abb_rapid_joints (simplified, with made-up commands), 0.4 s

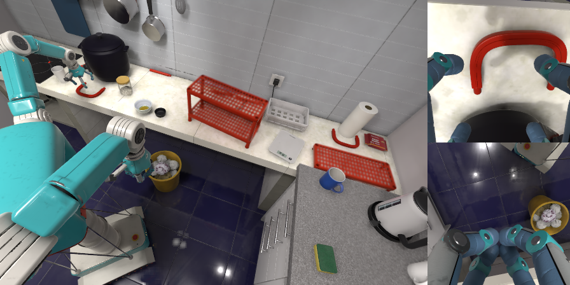R joints 153 54 -124 101 -33 80 153, 378 -160 368, -2 0 -100, 24 97 -1, 5, tips 0 -9 123, 9 0 123, 0 9 124, -9 0 123. L joints 6 131 -67 87 145 -38 -44, 178 790 134, 6 24 -97, -99 -8 -8, 84, tips 0 49 123, 48 0 123, 0 -49 123, -49 0 123. Torso joints 418. Base. Camera 409 -528 971, 32 53 -79, 90 -42 9
T_ROB_R: MoveAbsJ [152.9,54.4,-124.1,100.6,-32.6,79.8,152.8], v10, fine, tool0;
T_ROB_R: g_MoveTo 4.8;
T_ROB_R: Set_thumb [0.0,-9.0,123.2];
T_ROB_R: Set_index [8.9,0.0,123.3];
T_ROB_R: Set_middle [0.0,9.2,123.7];
T_ROB_R: Set_ring [-8.8,0.0,123.4];
T_ROB_L: MoveAbsJ [6.1,131.2,-67.0,86.5,145.0,-38.4,-43.9], v10, fine, tool0;
T_ROB_L: g_MoveTo 84.3;
T_ROB_L: Set_thumb [0.0,48.9,123.4];
T_ROB_L: Set_index [48.5,0.0,123.4];
T_ROB_L: Set_middle [0.0,-48.8,123.1];
T_ROB_L: Set_ring [-48.5,0.0,123.4];
Set_torso [417.6];
Set_base [0.0,0.0,0.0];

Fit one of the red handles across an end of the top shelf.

T_ROB_R: MoveAbsJ [152.9,54.5,-124.1,100.7,-32.6,79.7,152.8], v10, fine, tool0;
T_ROB_R: g_MoveTo 4.0;
T_ROB_R: Set_thumb [0.0,-8.9,123.1];
T_ROB_R: Set_index [9.0,0.0,123.6];
T_ROB_R: Set_middle [0.0,9.0,123.4];
T_ROB_R: Set_ring [-8.1,0.0,123.0];
T_ROB_L: MoveAbsJ [12.2,119.4,-75.0,67.2,152.2,-57.2,-58.7], v200, fine, tool0;
T_ROB_L: g_MoveTo 84.7;
T_ROB_L: Set_thumb [0.0,49.1,123.4];
T_ROB_L: Set_index [48.8,0.0,123.4];
T_ROB_L: Set_middle [0.0,-49.0,123.3];
T_ROB_L: Set_ring [-48.9,0.0,123.5];
Set_base [0.1,0.0,0.0];
